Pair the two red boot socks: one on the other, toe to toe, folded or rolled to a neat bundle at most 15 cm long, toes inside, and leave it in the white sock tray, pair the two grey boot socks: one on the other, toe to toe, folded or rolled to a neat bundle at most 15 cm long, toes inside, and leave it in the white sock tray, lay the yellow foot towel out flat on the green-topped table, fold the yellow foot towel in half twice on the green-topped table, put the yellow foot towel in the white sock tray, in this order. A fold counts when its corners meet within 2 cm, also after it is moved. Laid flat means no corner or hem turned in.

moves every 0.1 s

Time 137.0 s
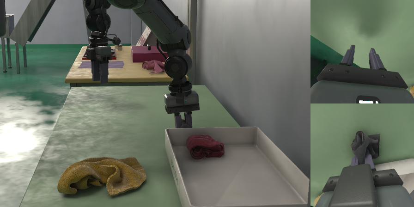C514 R522614599510600501599490511018e483503546 L450590693500600500560500420044e403485737

R495501499
R495494498
R497482497500500501500
R500469496500501500500
R504462490500501499500
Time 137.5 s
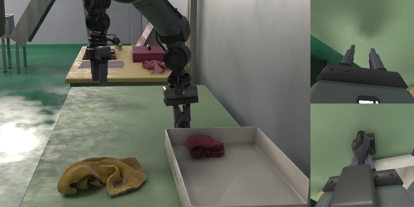C514 R521606598509600501599491511017e483498542 L450590693500600500560500420044e403485737

R506461482500501499500
R508461474500502498500e494473472
R510464469500503497500
R512471465
R513479461500502499500
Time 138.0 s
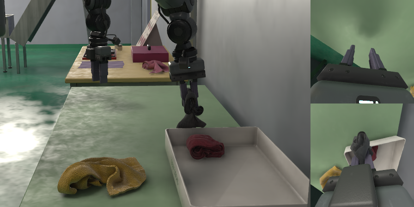C514 R526586583513599501599487507017e479486527 L450590693500600500560500420044e403485737

R514488457
R515496454500500499500e490497473
R516500453
R516501454e490507475
R515502455e491510478
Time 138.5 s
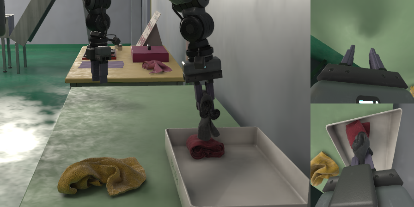C514 R534583557513599501599487506017e474485512 L450590693500600500560500420044e403485737

R514501459
R510501470
R506501482
R503500492
hold
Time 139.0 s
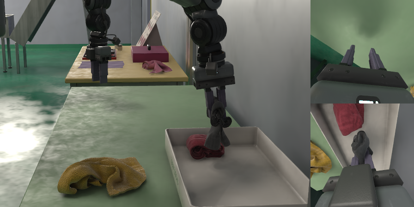C514 R539583543513599501599487507017e471487506 L450590693500600500560500420044e403485737

hold
hold
hold
hold
R501507499
